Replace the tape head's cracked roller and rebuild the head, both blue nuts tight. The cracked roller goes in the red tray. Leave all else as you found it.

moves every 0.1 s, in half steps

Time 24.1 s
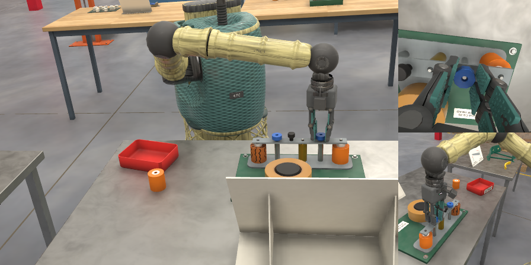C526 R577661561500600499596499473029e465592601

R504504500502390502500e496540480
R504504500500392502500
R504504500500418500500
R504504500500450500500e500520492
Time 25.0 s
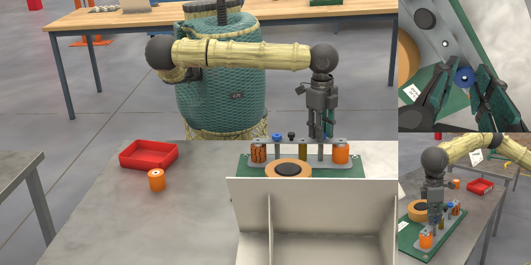C526 R577661560500600500585500552029e463600597

hold
hold
R500500500
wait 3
R502502500500528500510
R504502500500560500509
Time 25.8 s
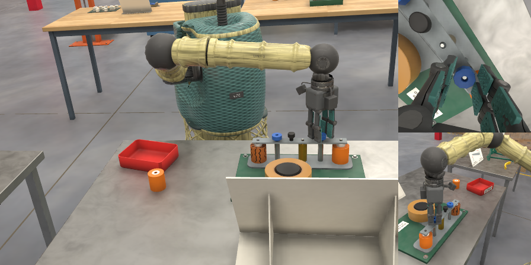C526 R577662560500600500592500539039e463599598

R504502502500584500500e508478510
R502500500500600500500
R498500500500608500500e508468516
R500498500498608500500
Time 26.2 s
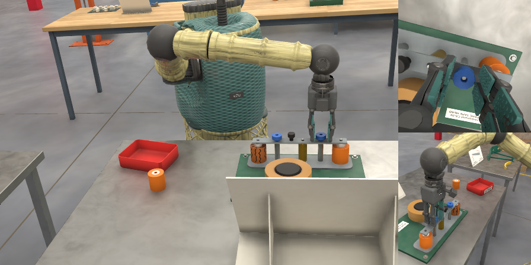C526 R578662560500600500594500466038e465593601

R500498502498608500500e512464520
R500498502498608500500
R500500500500610500500e514462524
R500496500500608500500
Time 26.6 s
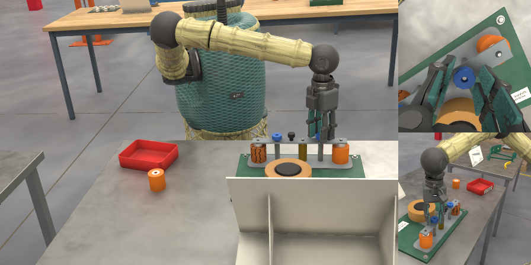C526 R578662561500600500540500408038e468584606

R500498500500610500500e518462526
R500498500498612500500
R500500500498612500500e524460530
R500498502500612500500
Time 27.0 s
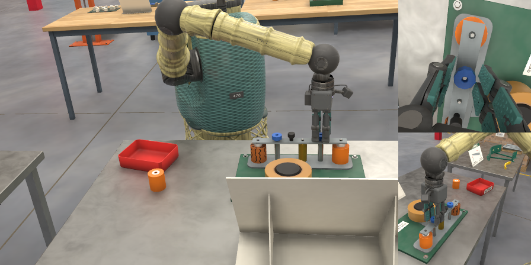C526 R578662561500600500459500409038e473576612

R500498500500616500500e530460536
R500498500498616500500
R500498500498612500500e536460540
R500498500500580500500
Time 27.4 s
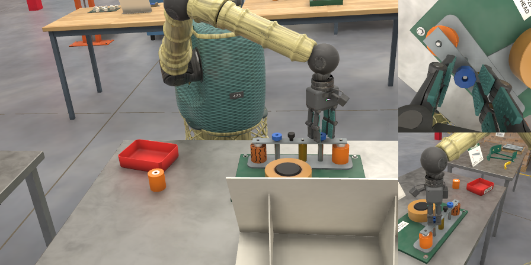C526 R578662561500600500405500468038e480567620

R500500500500538500485
R500500500500486500500
R500498500500446500500
R500498500500414500500e468532466
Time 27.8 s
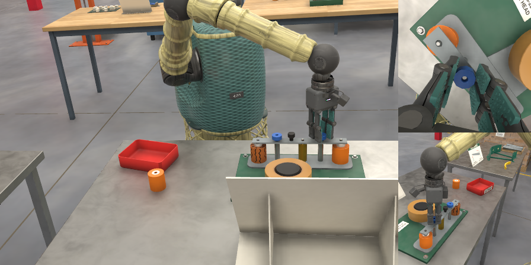C526 R578662560500600500412500452028e480567620

R500500500500394500500
R500500500502386500500e464544458
R502500500502386500490
R502500502502384500500e470548462
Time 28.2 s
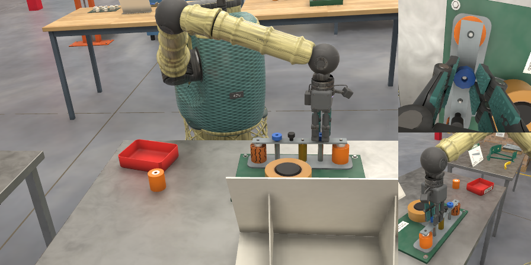C526 R578662560500600500477499403028e473575612

R502500502502384500500
R502500500502386500500e476548468
R502500500502390500500
R502500500502390500500e482544472
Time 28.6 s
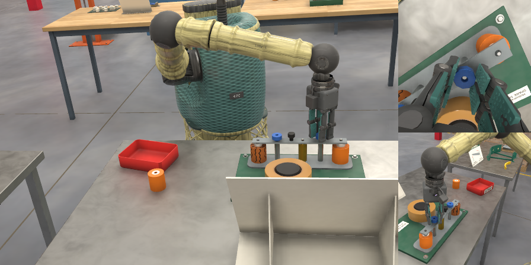C526 R578662560500600499557499418028e468584606

R502500500502390500500
R502500500504390500500e488542476
R502500500504390502500e490544476
R502500500502390502500
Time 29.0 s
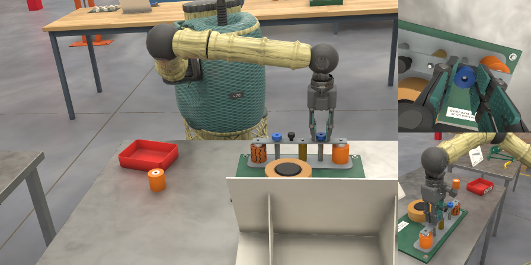C526 R577661560500600499599500485028e464593601

R502500502502390502500e494540480
R504500502502394502500
R502500502502422502500
R504500502502460502510
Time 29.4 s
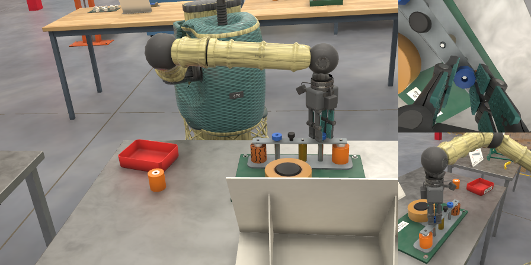C526 R577661560501600499588500548028e463599598

R504500502502506502500e504504500
R502502500500548500500e506492504
R498502500500582500500
R498498500500602500500e506466516
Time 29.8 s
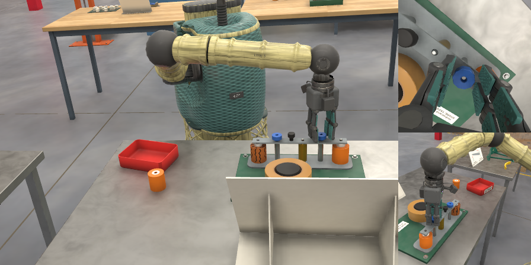C526 R578662560500600500600500508038e464597599

R500496500498608500500e508468516
R500500500498608500500
R500500502500608500500e512462520
R502498502500610500500
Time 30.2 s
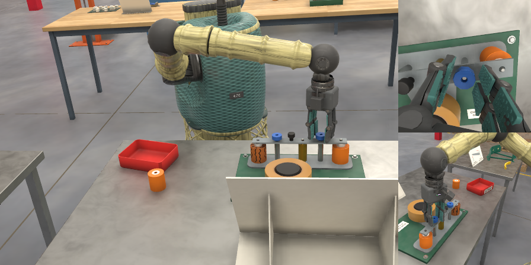C526 R578662561500600500575500433038e466589603

R502498500500610500500e516462522
R500498500498608500500
R498500500498610500500e516464526
R500498500498612500500
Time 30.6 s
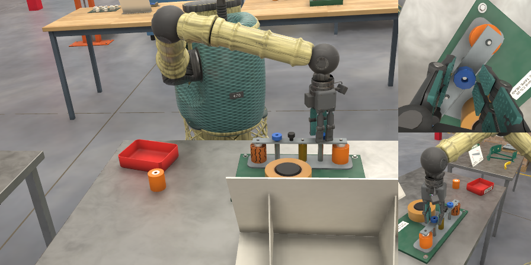C526 R578662561500600500502500400038e470581608

R500498500500612500500
R500498500500614500500e526458532
R500498500498614500500
R500498500498614500500e532460536
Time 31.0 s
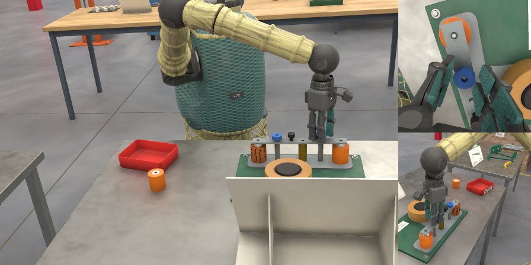C526 R578662560500600500426500433038e476572615

R500498502500610500500
R500498500500582500500
R500498498500546500485
R500500500500498500500
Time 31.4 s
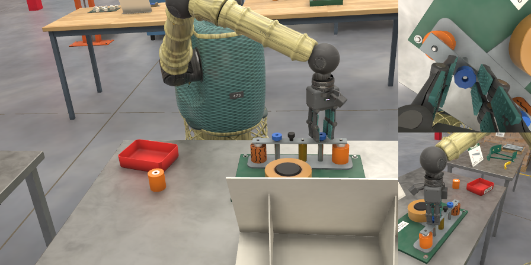C526 R578661560500600500403500477029e482566621

R498500500500454500500e478518480
R500500502500418500500
R500500502500396500500e464538462
R500500502502388500500
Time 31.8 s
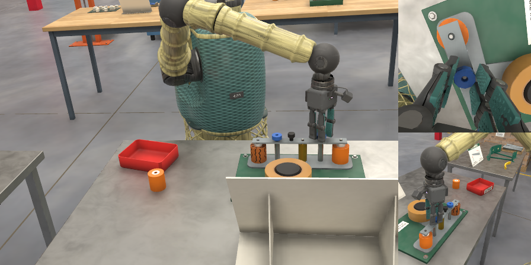C526 R578661560500600500435500424029e476571616

R500500502502386500490
R500502502502386500500e470546462
R502502502502388500500
R502502500502390500500e476548466
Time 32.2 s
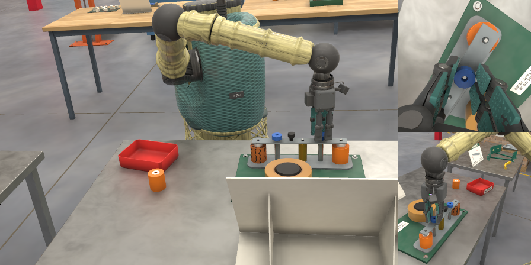C526 R578661560500600499514499401029e470579609

R502502500502390500500
R502502500504390500500e482546472
R502502500504390500500
R502502500502390502500e488544476
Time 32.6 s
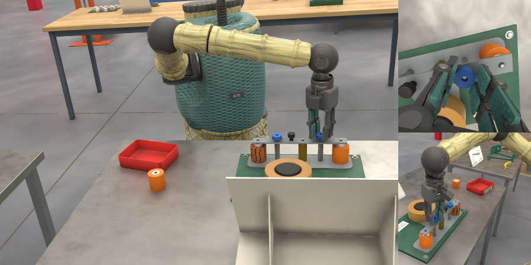C526 R577661560501600499582499442029e466588603

R502502500502390502500
R502502500502390502500e494540480
R502502500502392502500
R504502500502396502500e498536482
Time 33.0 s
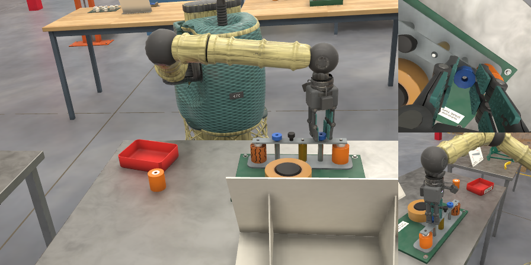C526 R577661560501600500598500519029e464596599

R504502500500414502500
R504502500500446500500
R504502500500474500500
R504502500500490500500
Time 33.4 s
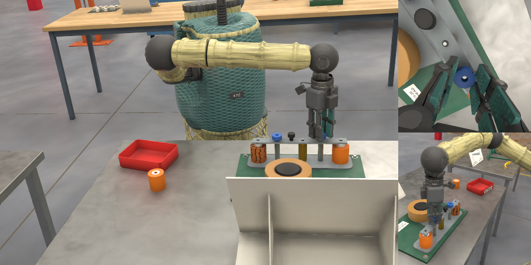C526 R577661560500600500585500552029e463600597

hold
hold
R502500500500500500500
hold
hold
hold
R500500500500500500500
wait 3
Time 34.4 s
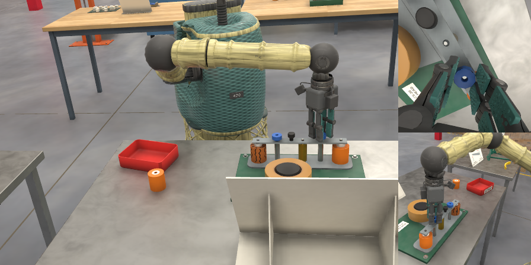C526 R577661560500600500585500553029e463600597

R502500500500506500510
R502500500500532500509
R502502502500560500500e506482508
R502502502500584500500
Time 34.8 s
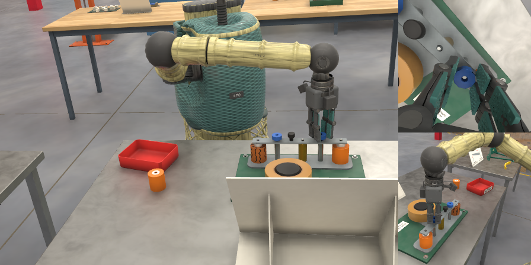C526 R577661560500600500597500526029e463598598

R502502502500600500500e510470514
R502502500500610500500e510470516
R500500500498610500500
R500496500498610500500e512462520
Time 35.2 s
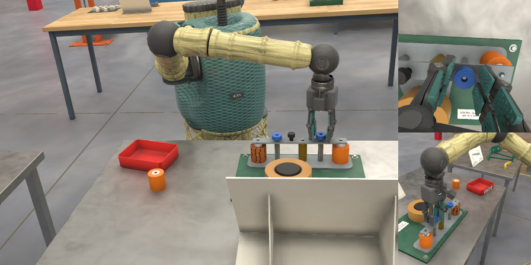C526 R578661561500600500586500448038e465591602

R500496502500608500500
R500500500500610500500e514464522
R500500498498610500500
R500498500498608500500e520460526
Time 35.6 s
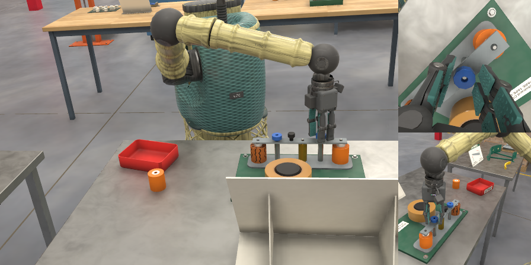C526 R578661560500600500521500402038e469582607

R500498502500610500500
R500498500500614500500e524460530
R500498500498614500500
R500498500498614500500e530458536
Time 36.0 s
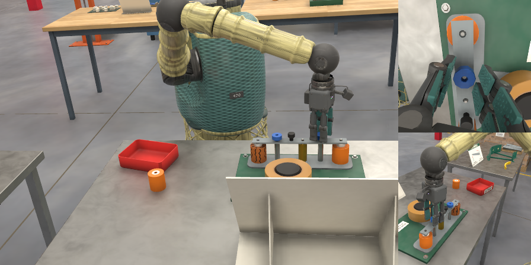C526 R578661560500600500440500420038e474573613

R500498502500618500500
R500500500500612500500e536462540
R500498500498580500500
R500498500498538500485
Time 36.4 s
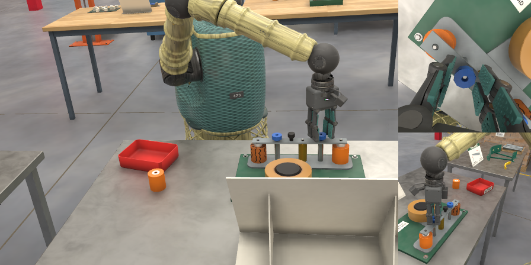C526 R578661561500600500403500476038e481566621

R500498500500488500500
R500502500502446500500e478522476
R500502500502414500500
R500502500500394500500e464542458
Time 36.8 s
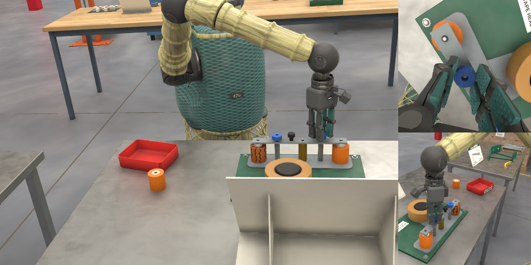C526 R578661561500600500423500436029e478568618

R500502500500384500500
R502502500502382500490e468548460
R502502500502384500500
R502502502502384500500e474548464
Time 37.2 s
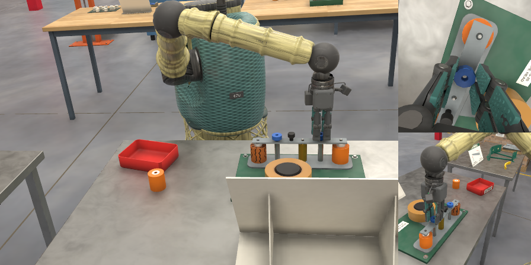C526 R577661560500600500497500400029e471577610

R502502502502386500500
R502502502502386500500e478546470
R502502502502388500500
R502502502502390500500e484544474
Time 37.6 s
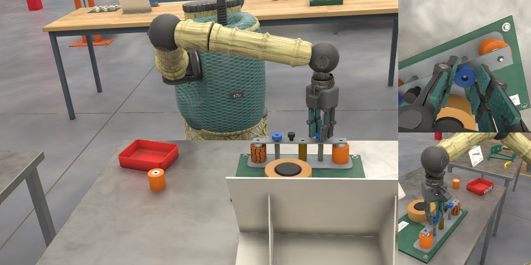C526 R577661560500600499572499430029e467586604

R502502502502388500500
R502502502504388500500e488544476
R502502502504390500500
R502502502502388502500e492542480
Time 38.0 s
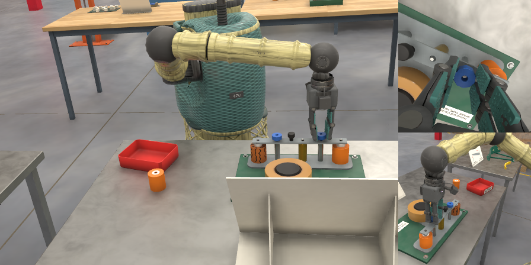C526 R577661560500600499600500504029e464594600

R502502502502392502500
R502502502502420500500
R502502502502458500510
R502502502502506500509e500504498
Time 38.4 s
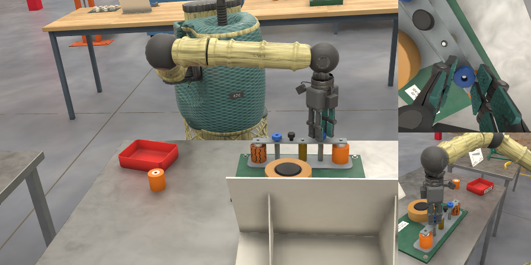C526 R578661561500600500587500549038e463599598

R502502502500548500500e502494502
R500500500500580500500
R500500500500600500500e506470514
R500498500498608500500
